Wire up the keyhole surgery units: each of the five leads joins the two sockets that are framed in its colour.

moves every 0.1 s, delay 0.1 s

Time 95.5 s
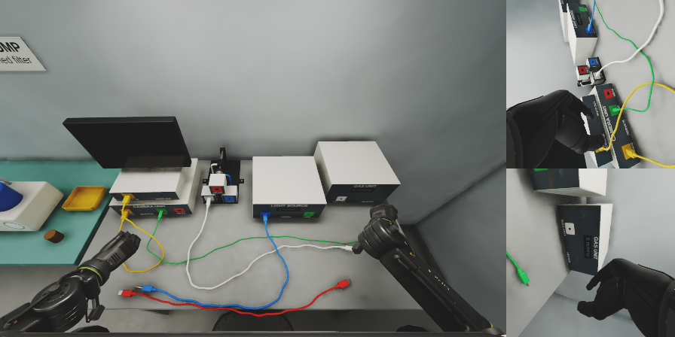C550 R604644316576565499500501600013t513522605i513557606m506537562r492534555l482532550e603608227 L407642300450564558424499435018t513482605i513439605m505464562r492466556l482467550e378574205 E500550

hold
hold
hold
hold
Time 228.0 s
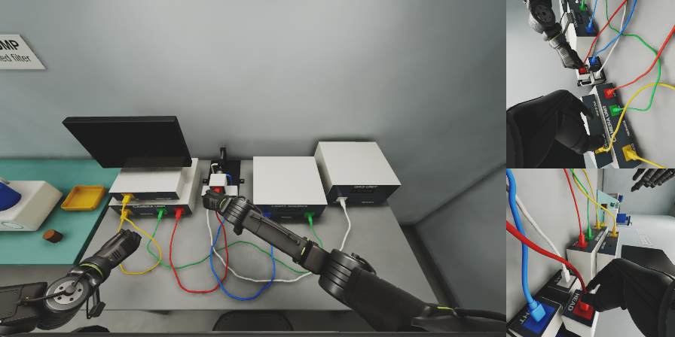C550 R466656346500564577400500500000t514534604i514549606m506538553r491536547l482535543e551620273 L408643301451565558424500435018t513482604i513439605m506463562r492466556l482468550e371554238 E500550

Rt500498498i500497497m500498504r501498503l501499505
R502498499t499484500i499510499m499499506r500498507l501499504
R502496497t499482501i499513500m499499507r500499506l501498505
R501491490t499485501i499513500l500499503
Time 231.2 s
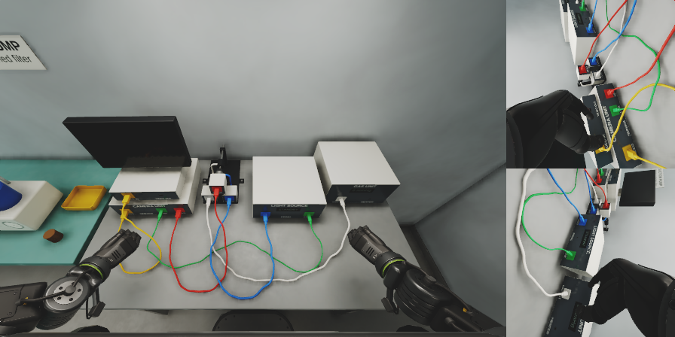C550 R581642304547565560422499562021t512516604i512563605m505536562r492534555l482533550e619582210 L408642301451564558424500435018t513482604i513439605m506463562r492466556l482468550e371554239 E500550

R534502492
R522501495
hold
R505500499
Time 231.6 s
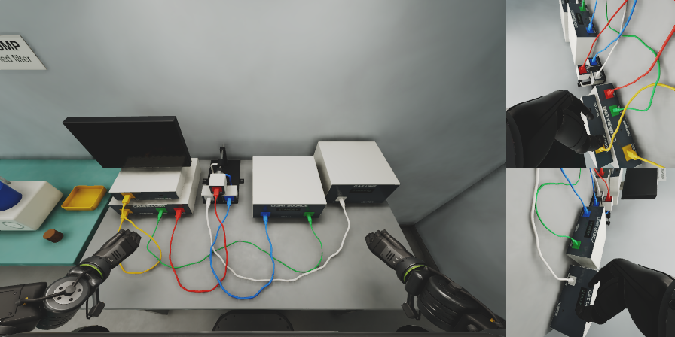C550 R592642302549564559423500564021t512516604i512563605m505536562r492534555l482533550e618577204 L408642301451564558424500435018t513482604i513439605m506463562r492466556l482468550e371554239 E500550

R501500499500501500500 L500500500
hold
hold
hold
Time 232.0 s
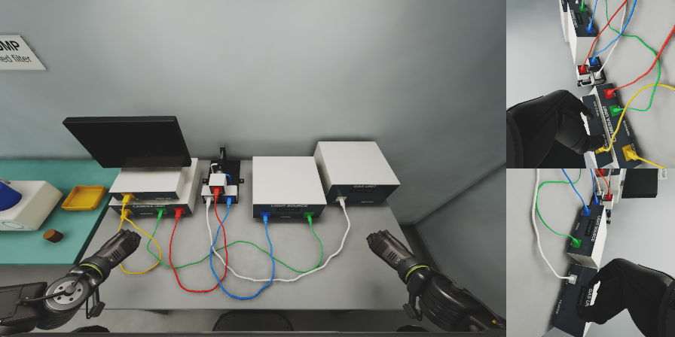C550 R592642301549564559423500564021t512516604i512563605m505536562r492534555l482533550e618577203 L408642301451564558424500435018t513482604i513439605m506463562r492466556l482468550e371554239 E500550

hold
hold
hold
hold
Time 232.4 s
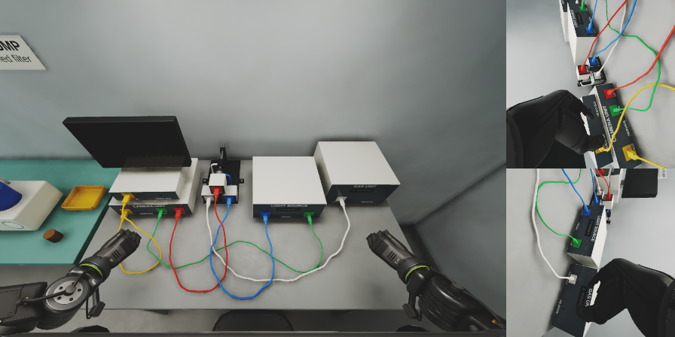C550 R592642301549564559423500564021t512516604i512563605m505536562r492534555l482533550e618577203 L408642301451564558424500435018t513482604i513439605m506463562r492466556l482468550e371554239 E500550

hold
hold
hold
hold
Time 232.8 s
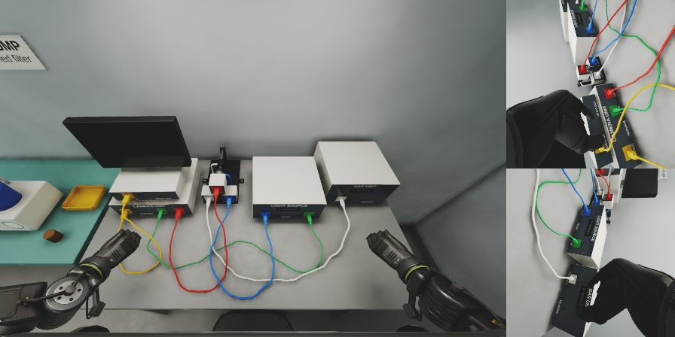C550 R592642301549564559424500564021t512516604i512563605m505536562r492534555l482533550e618577203 L408642301451564558424500435018t513482604i513439605m506463562r492466556l482468550e371554239 E500550

done
